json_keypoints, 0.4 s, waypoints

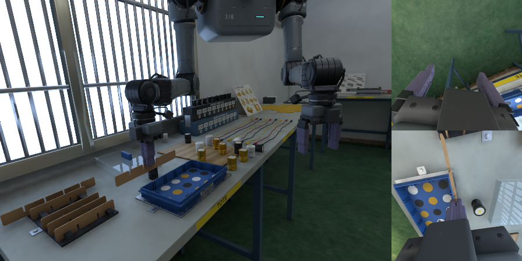R 315 -443 96, 0 0 -100, -76 -65 0, 2. L 463 34 121, 0 0 -100, 0 -100 0, 94. Base. Camera 950 -444 332, -94 23 -24, 25 97 -6
{"right": {"points": [315.3, -442.4, 215.6, 323.6, -435.9, 95.6, 306.9, -449.9, 95.6]}, "left": {"points": [463.3, 33.4, 240.9, 463.2, -23.5, 120.9, 463.2, 90.5, 121.0]}, "base": [0.0, 0.0, 0.000]}

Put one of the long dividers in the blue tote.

{"right": {"points": [348.5, -333.9, 208.2, 356.5, -327.2, 88.3, 340.9, -340.4, 88.2]}, "left": {"points": [463.2, 33.1, 240.7, 463.2, -23.9, 120.7, 463.2, 90.1, 120.7]}, "base": [0.0, 0.1, 0.000]}
